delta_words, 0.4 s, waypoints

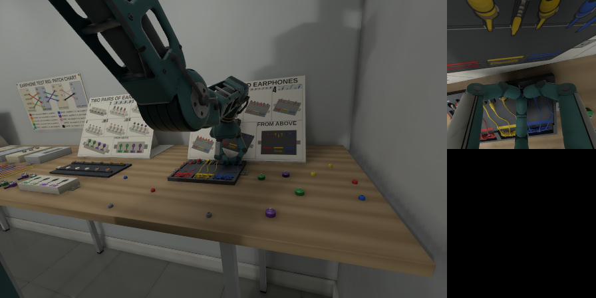R -7 245 625, 0 100 1, 50 0 -87, 8, tips 0 -11 136, 11 6 136, -10 6 136. Base. Camera 255, -3 30 95, 100 10 0

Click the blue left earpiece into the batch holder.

R left 3 up 8 cw 13 close 8t500501499i497498499m502499499 B500500500
